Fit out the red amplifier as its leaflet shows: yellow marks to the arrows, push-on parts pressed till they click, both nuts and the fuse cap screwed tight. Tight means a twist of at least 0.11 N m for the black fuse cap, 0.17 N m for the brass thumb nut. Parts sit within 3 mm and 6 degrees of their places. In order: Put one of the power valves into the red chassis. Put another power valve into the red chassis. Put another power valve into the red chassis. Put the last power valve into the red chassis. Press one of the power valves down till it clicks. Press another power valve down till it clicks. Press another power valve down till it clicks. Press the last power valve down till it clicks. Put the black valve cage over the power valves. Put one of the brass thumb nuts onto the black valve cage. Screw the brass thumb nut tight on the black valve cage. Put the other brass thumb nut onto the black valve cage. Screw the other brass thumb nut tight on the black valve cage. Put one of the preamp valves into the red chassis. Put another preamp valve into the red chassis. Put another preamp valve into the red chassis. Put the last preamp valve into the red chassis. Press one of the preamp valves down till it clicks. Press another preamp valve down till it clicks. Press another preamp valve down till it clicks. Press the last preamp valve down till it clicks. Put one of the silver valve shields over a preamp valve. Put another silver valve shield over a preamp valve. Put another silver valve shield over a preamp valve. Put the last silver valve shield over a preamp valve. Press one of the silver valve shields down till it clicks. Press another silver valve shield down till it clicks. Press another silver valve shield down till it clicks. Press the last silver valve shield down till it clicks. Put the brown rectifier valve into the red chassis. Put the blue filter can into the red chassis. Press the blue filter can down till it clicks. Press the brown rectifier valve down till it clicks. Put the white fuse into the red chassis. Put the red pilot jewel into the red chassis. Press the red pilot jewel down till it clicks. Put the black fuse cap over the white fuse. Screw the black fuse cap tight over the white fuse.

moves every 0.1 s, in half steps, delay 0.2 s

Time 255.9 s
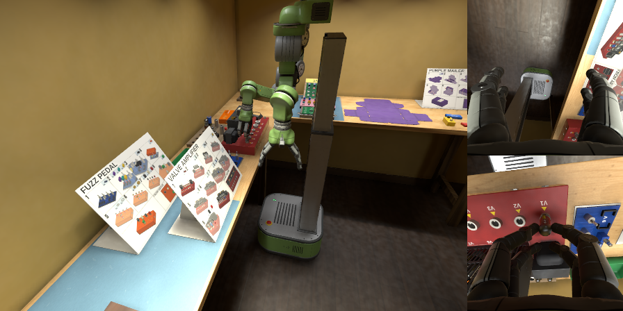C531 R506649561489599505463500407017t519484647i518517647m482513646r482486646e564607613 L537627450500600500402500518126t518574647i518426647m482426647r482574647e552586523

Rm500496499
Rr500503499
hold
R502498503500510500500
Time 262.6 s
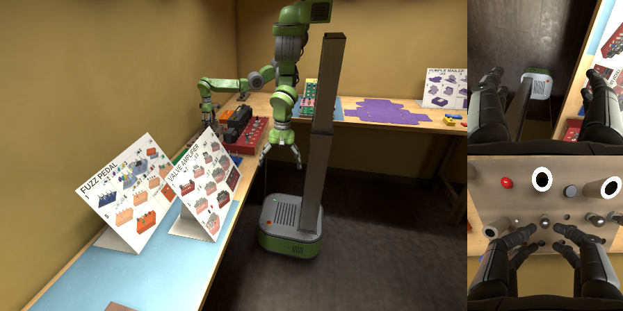C531 R451657620501600500470500405025t519480647i518521647m482520647r482480646e528593630 L537627450500600500402500518126t518574647i518426647m482426647r482574647e552586522

R503520501
R503512501499498503500
hold
hold
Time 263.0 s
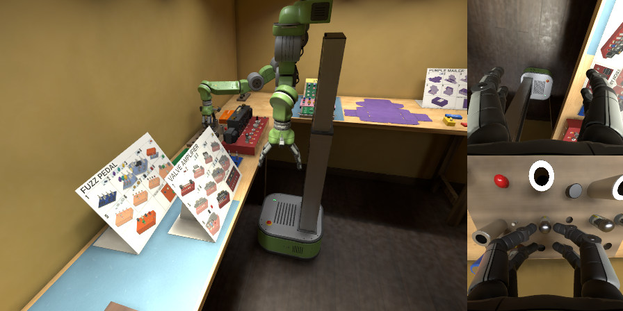C531 R451662620501600500470500405025t519480647i518521647m482520647r482480646e527594629 L537627450500600500402500518126t518574647i518426647m482426647r482574647e552586522

hold
Rt500503500i500497500m500497500r500502500
Rt500505500i500495500m500495500r500504500
hold
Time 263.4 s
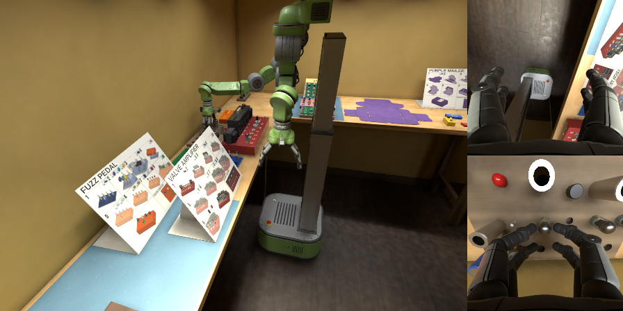C531 R451662619500600500471500404025t519480647i518521647m482520647r482480646e528594630 L537627450500600500402500518126t518574647i518426647m482426647r482574647e552586522

Rt500504500i500495500m500496500r500504500
Rt500501499i500498499m500498499r500501500
Rt500505498i500493497m500494498r500505498
Rt500508497i500488495m500490496r500509496
Rr500509496
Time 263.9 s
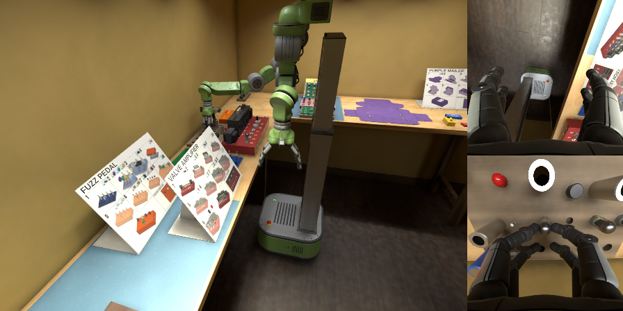C531 R451662619500600500470500404018t519483647i518517647m482515647r482484646e528594630 L537627450500600500402500518126t518574647i518426647m482426647r482574647e552586522

R501496502t500509497i500488496m500493497r500507498
R503482501500502500500i500487496m500496499r500504499
R509464499m500497499
R523442492500508500500
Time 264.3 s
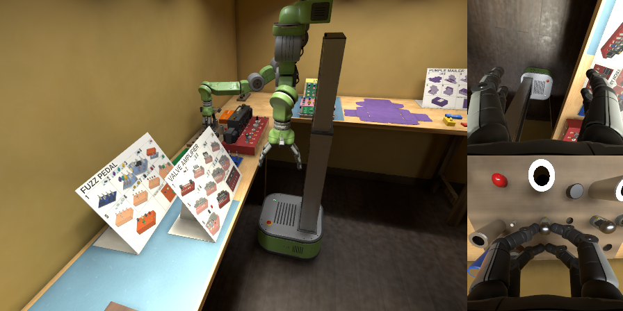C531 R451662619500600500470500404016t519484646i518516646m482507643r482492643e528594630 L537627450500600500402500518126t518574647i518426647m482426647r482574647e552586522

R538422485498514501500t500509496i500487495r500503499
R558406475497520502500m500496498
R572400468497524502500
R582400464496528500500
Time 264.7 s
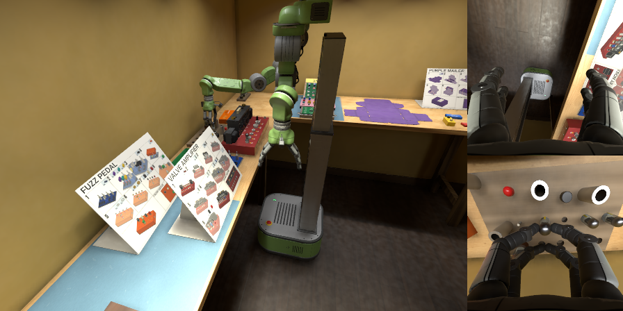C531 R455651618499600499465499406016t519484646i518516646m482506643r482493643e532595629 L537627450500600500402500518126t518574647i518426647m482426647r482574647e552586522

R585402462492532498500
R589408462489534498500
R594420458489532498500
R606444458492520495500
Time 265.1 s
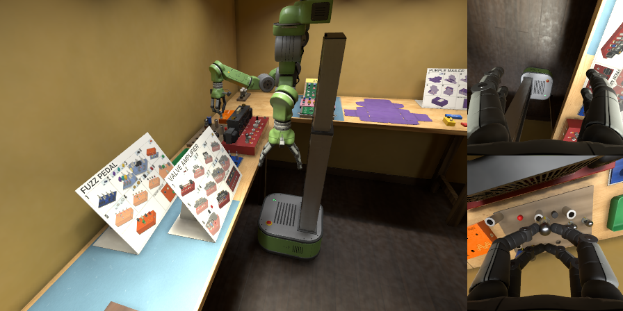C531 R469633611496600497450495413016t519485646i518516646m482506643r482493643e544595628 L537627450500600500402500518126t518574647i518426647m482426647r482574647e552586522

R616468459494502494500
R621500467498478497500
R617530475504458500500e597498521 Le500502500
R605560485509450499500
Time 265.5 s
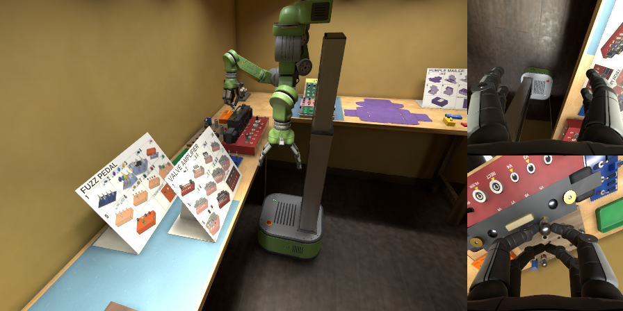C531 R492618601496599490436490424016t519485646i518516646m482506643r482493643e561589629 L537627450500600500402500518126t518574647i518426647m482426647r482574647e552586522

R587580491512454500500
R558592498511468498500
R531590504509482496500e528536513
R512572507e513524506
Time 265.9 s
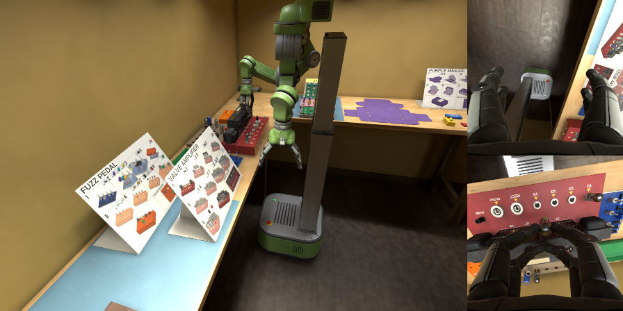C531 R512626598497600494459493409015t519485646i518516646m482506643r482493643e580592634 L537627450500600500402500518126t518574647i518426647m482426647r482574647e552586522

R504550507503498498500
R502526503
R501510502
hold
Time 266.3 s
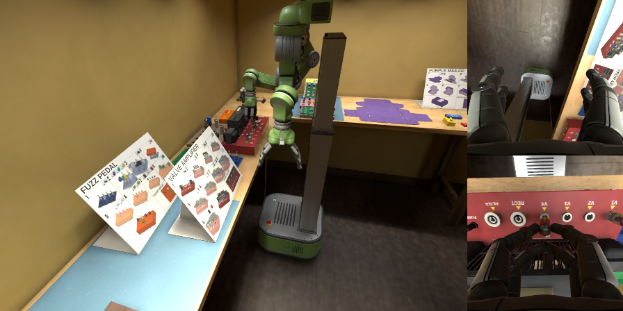C531 R518643598499600500470499404015t519485646i518516646m482506643r482493643e583598635 L537627450500600500402500519126t518574647i518426647m482426647r482574647e552587522

R501500502
hold
hold
hold
hold
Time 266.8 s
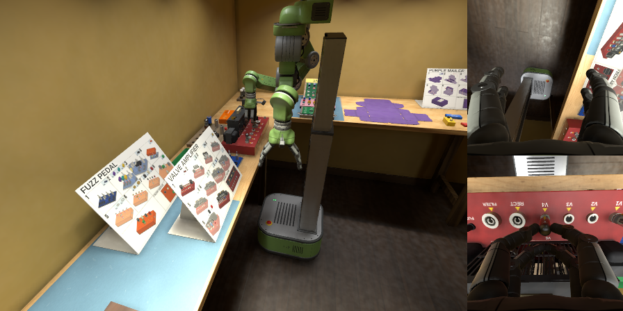C531 R518645598500600500471500404015t519485646i518516646m482506643r482493643e583599635 L537627450500600500402500518126t518574647i518426647m482426647r482574647e552587522

hold
R502500503
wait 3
R501502502499500506500
R502504503497500509500
R504508502
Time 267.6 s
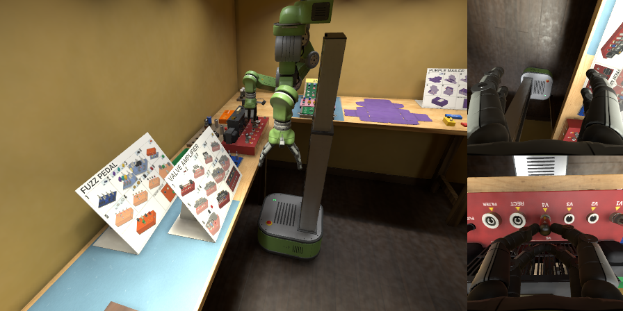C531 R518646599500600500471500404015t519485646i518516646m482506643r482493643e584599636 L537627450500600500402500518126t518574647i518426647m482426647r482574647e552587522

R504510502
R501512502
R499512503
hold
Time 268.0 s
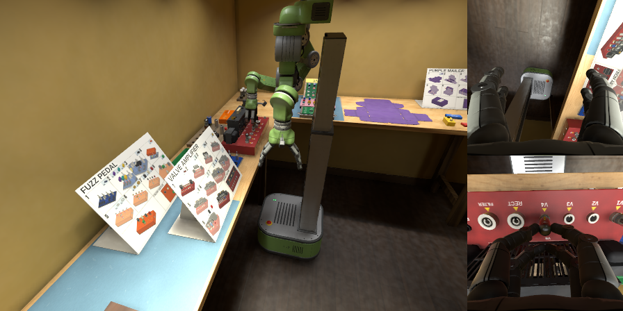C531 R518647598496600499471497404015t519485646i518516646m482506643r482493643e586601637 L537627450500600500402500518126t518574647i518426647m482426647r482574647e552587522

R501502502
hold
hold
Rt500505499i500493498m500498500r500502500
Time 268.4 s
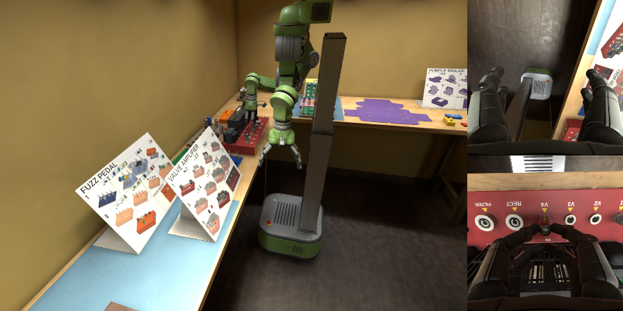C531 R518649599496600499471497404015t519485646i518516646m482506643r482493643e586602637 L537627450500600500402500518126t518574647i518426647m482426647r482574647e552587522

Rt500500501i500499500m500499500r500501500
Rt500499500i500501500m500501500r500499500
Rt500499500i500502500m500502500r500498500
Rt500498499i500502500m500503500r500497500
